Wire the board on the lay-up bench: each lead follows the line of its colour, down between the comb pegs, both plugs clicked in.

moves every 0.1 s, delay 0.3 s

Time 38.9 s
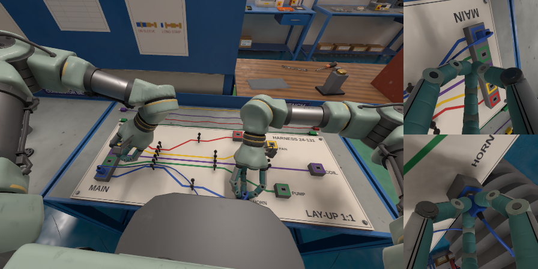C549 R527616295490581442495442419012t500492643i515506646m484505647e599561306 L433603320437577487425436484000t500509647i507498646m494497647e404533322

R499487492526501495500t500494502i500502501m500502501
R499488491525501496500t500493502i500502501
R499489491523501496500t500494502i500502501m501502500
R499492492518501497500t500496502i500502501m501502500
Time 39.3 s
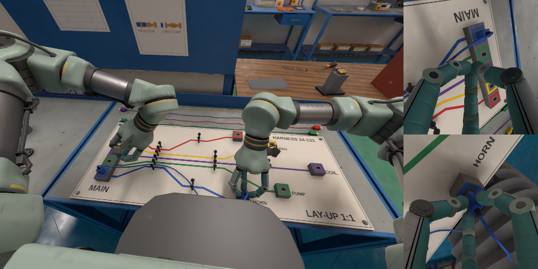C549 R527614294494592462493461408018t500488643i518507645m481507646e599554306 L433603320437577487425436484000t500508647i507497646m494497647e404533322

R499495494513500497500t500498501
hold
R500498497503500499500
hold
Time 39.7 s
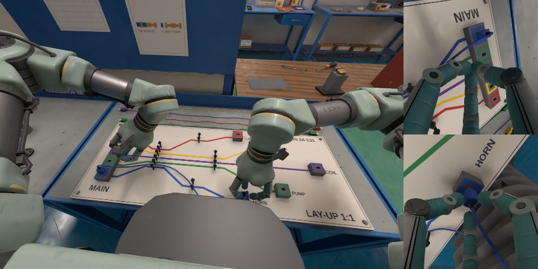C549 R527611293498599486490486402024t500481646i518510646m482510646e597549308 L433603320437577487425436484000t500508647i507497646m494497647e405533322

Li496503498
hold
R500499499
Rt500504500i495497500m504498500
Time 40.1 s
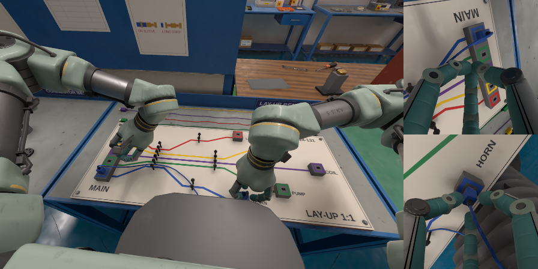C549 R527610292499600490490490401025t500480646i518510647m482510646e596548309 L433603320437577487425436484000t500508647i507497646m494497647e405533322

R500499500
R500499501t500505500m504498500
Rt500505500i495497500m504497500
Rt500504500i495497500m504497500
Rt500504500m504497500
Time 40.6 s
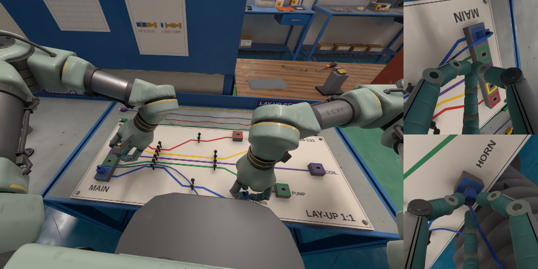C549 R526610292499599490490490401016t500484646i514508647m486508647e596548309 L433603320437577487425436484000t500508647i507497646m494497647e405533322

R500500499t500502499i496498498m503498498
R500502499t500505497i491495494m508496495
R501504499t500509495i486492490m514493491
R501506500t500510494i483491489m517492490
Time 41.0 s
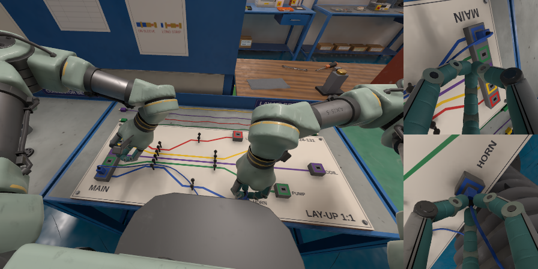C549 R526610293499599490490490401009t500489646i511506648m488506647e596548309 L433603320437577487425436484000t500508647i507497646m494497647e405533322

R501509500t500510495m517491490
R501511500500500500500
R501512501e501505500
R500511501 Le500504501
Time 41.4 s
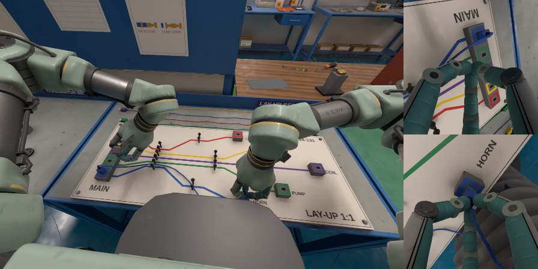C548 R527611293499599490490490401007t500492644i511506647m488506647e596549309 L433603320437577487425436484000t500508647i507497646m494497647e405533323

R500512500
Lm505504497
hold
hold
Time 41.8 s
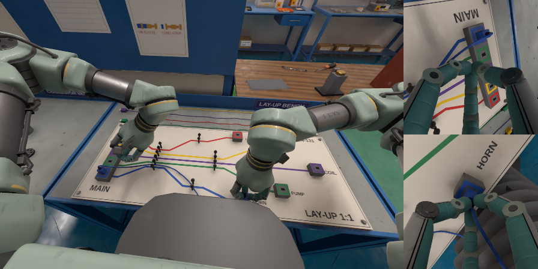C548 R527613293499599489490489401007t500493644i511507646m488507646e596550309 L433604320437577487425436484000t500508647i507497646m494497647e405535323

L501499500
hold
R500510500t500507496m517490490 L500498502
R500506499t500502498i488493493m512493493 L496493511500502498500t500501499i501500499m500501499
R500500499t500492501i499499498m501499498 L492487524500503496500t500509500i509495500m491496500
R500497499t500486503i507504500m494503500 L486482539500505494500t500514500i514492500m486492500
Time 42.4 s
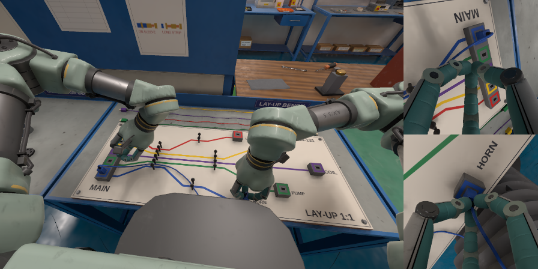C548 R527613293499599489490489401007t500493644i511507646m488507646e597549309 L433604320437577487425436484000t500508647i507497646m494497647e404535323

R500494501t500485504i509505501m493505501 L481480551501507492500t500513500m487492500
R501490506t500491502m492505501 L477485559501508490500t500507500
R502486513501501500500i504502501m496502501 L475491562501509489500
R504478521501505499500t500500499m499500500 L475499563501509489500i501499500
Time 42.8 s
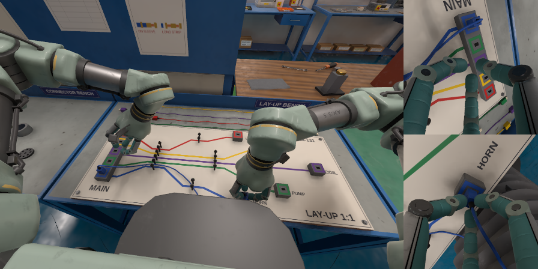C549 R527612293499599489490489401025t500479647i517510646m483510646e596549308 L429599333442581490420442489027t500522646i519491646m482490646e400529319

R507470527502511498500t500501500 L475503565502510490500i500499500m500500501
R515464530504519495500 L476508565502509490500t500499500i499499500
R525463532505525494500 L476512564502509490500m501500500
R537472534506528493500 L476516563501509490500i499500500
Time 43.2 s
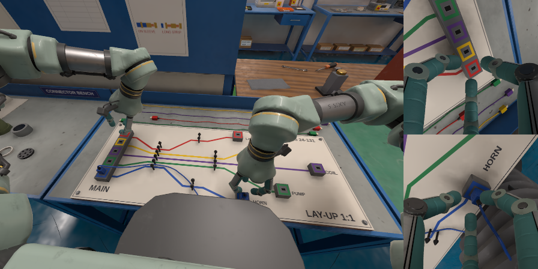C549 R528607299499600490486490401029t500478646i520511647m480511646e598544307 L422598352451587495413451496031t500523646i521489646m479489646e395529315

R547482537506528493500 L477517561501509490500
R553492539506528493500 L481516553501508491500m501500500
R556496541505527493500 L486513541502506493500
R556496541505527494500 L492508524
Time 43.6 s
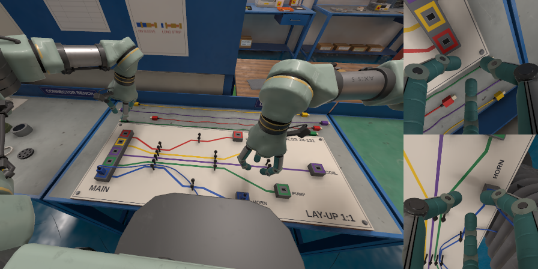C549 R540597312505600496454499411029t500478647i520511647m480511646e605536301 L413604375463593500407463506029t500522646i520489646m480489646e395535317

R556496540505526493500
R556496540506526493500 L499500502
R556497540506526493500
R556500540506526493500
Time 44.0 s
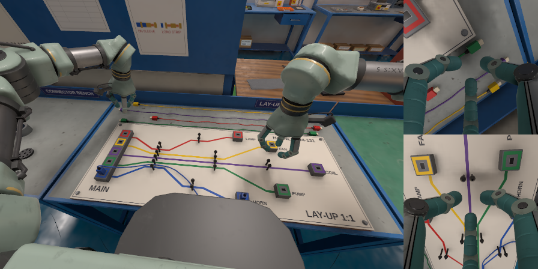C549 R556596324510599499432506427029t500478647i520511647m481511646e613534293 L410607384467594503406467509029t500522646i520489646m481489647e397539319

R555504540506526493500
R554510540506526493500
R554514540506526493500
R553517540505526493500
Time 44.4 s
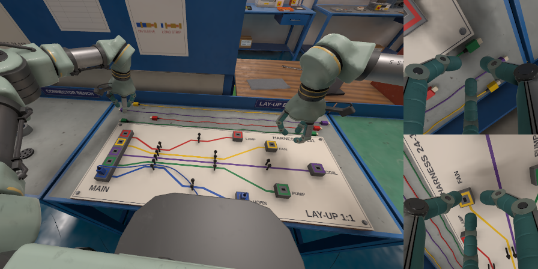C549 R575596338518598500414516451029t500478647i520511647m480511646e616534289 L410607384467594504406467509029t500522646i520489646m481489647e397539320

R553517539505526493500
R553518539506525493500
R552517538506525493500
R545515533505521494500
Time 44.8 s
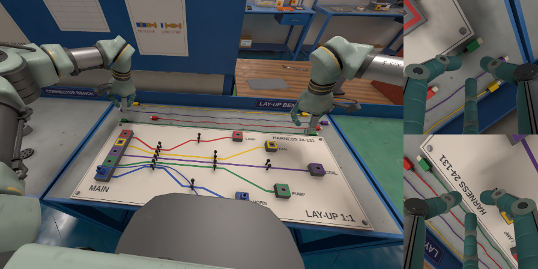C549 R593601351525597499405524479029t500478647i520511647m480511646e615537292 L410607384467594504406467509029t500522646i520489646m481489647e397539320

R534511526504517495500
R520506515503510497500
hold
R503499501
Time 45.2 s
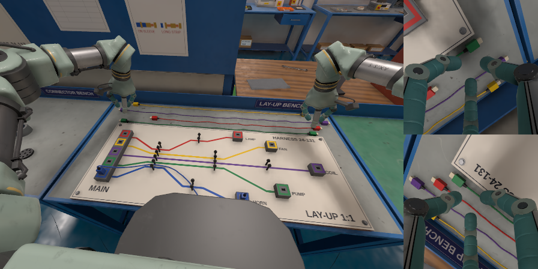C549 R608607363531595496405531505029t500478647i520511647m480511646e610542297 L410607384467594504406467509029t500522646i520489646m481489647e397539319

R500498499
hold
hold
hold
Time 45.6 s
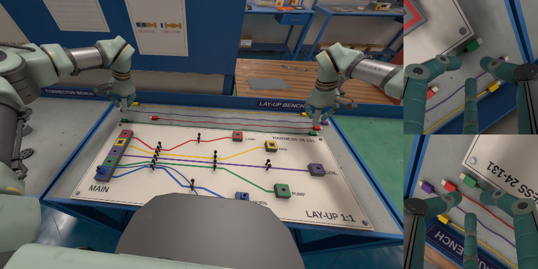C549 R611607365532595497406532509029t500478647i520511647m480511646e609543298 L410607384467594504406467509029t500522646i520489646m481489647e397539319

hold
R499499499
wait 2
R508513499 L490513501
R518527499 L481528503
R527540498 L472541505499500499500
R527541498 L471542506
R520533498 L479533504
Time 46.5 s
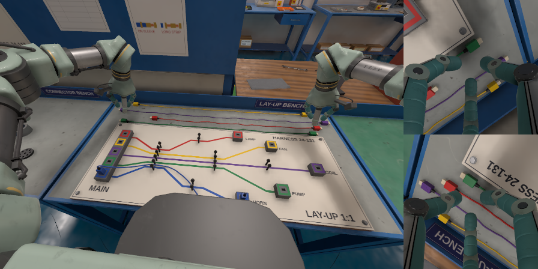C549 R612609365532595497406532509029t500478647i520511647m480511646e609545298 L409609384467594504406467509029t500522646i520489646m481489647e396542320

R511521498 L488522501
R503511499 L496511499
R500505499 L499506499
R500503500 L500502500
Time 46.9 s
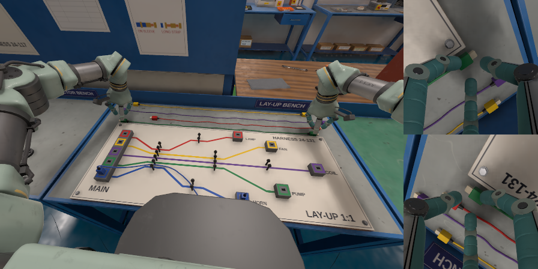C549 R620622365532595496406532509029t500478647i520511647m480511646e611553297 L401622386468595502406468509029t500522646i520489646m481489647e395550319

R500501502 L501501502
R501501503500500502500 L501501503500500498500
R501500505501500504500i500501500 L501501505500500496500i500499501
R501500506501500506500i500501500 L500500506500500494500
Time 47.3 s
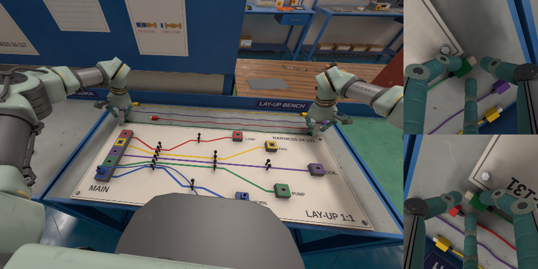C549 R620624365532595497406532509028t500478647i519511647m480511646e610554298 L400624387468595503406468509028t500522646i519489646m481489647e396551320

R501500506501500507500 L500500507500500493500
R500500503501500508500 L500500504500501491500
R499499500501500509500 L501500500499500491500
R498500497501500508500 L501500497499500492500
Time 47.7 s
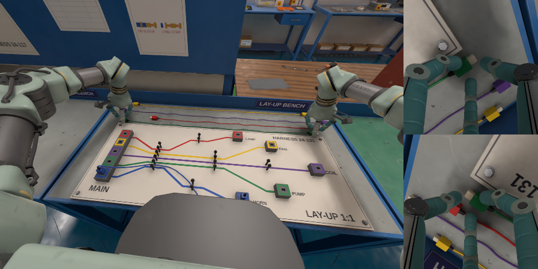C549 R620625367528596497404528509028t500478647i519511647m480511646e609555299 L400625389472596502404472509029t500522646i520489647m481489647e397552321

R498501496 L501500496
hold
L500500497
L500500498
